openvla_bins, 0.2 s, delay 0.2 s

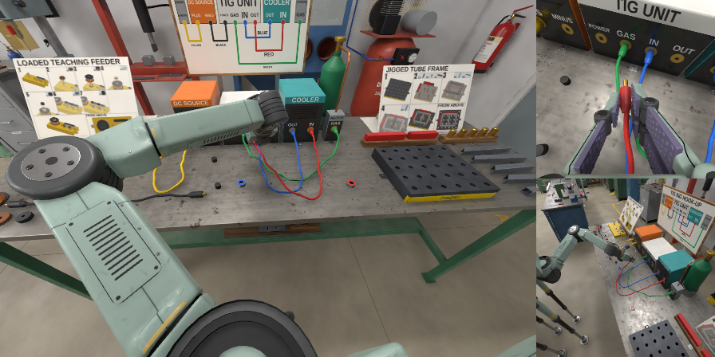R -50 -138 679, -22 6 97, 93 -28 23, 14. Base. Camera 502, 0 -72 -70

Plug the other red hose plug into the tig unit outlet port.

145 118 151 127 139 142 0 128 128 128
